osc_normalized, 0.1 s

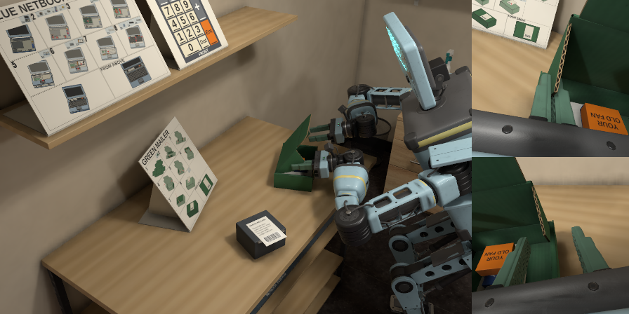R 531 -102 119, 96 2 -28, 4 -100 7, 53. L 572 101 100, 98 4 -20, 4 -100 2, 2. Base. Camera 424 1509 1075, 21 -81 -55, -97 -24 -2

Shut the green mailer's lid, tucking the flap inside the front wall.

[-0.011, -0.038, 0.041, -0.074, 0.071, 0.042, 0.04, 0.000, 0.000, 0.000, 0.000, 0.000, 0.000, 1.00, 0.000, 0.000, 0.000]
